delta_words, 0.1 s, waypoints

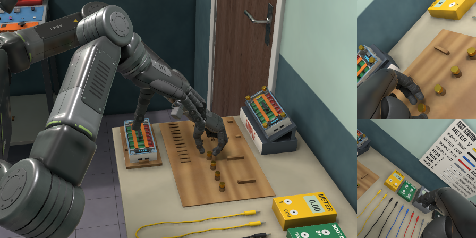R -19 499 810, 0 100 0, 98 0 19, 96, tips 15 -12 123, 21 106 124, 4 106 125, -13 107 122, -28 104 102. L 91 823 1185, 0 100 0, -100 0 8, 22, tips 15 -29 125, 24 -65 125, 6 -65 125, -10 -40 66, -21 -39 60. Base. Camera 856, 0 52 85, 100 0 0

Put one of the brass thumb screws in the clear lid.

R right 0 tipaway 0t500500500 L down 8 ccw 1 open 1t500500499i500500500m500500500r500499500l500500500 B500500500
